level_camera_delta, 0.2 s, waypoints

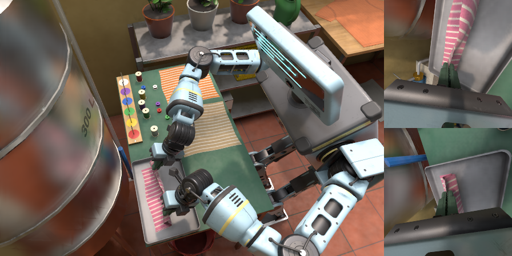R -132 912 450, -48 87 -14, 83 50 25, 2. L -81 911 279, -48 87 -13, 83 50 24, 2. Base. Camera 983, 0 82 57, 100 0 0

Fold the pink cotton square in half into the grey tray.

R509507502499500502503 L509507502500500502503 B500500500
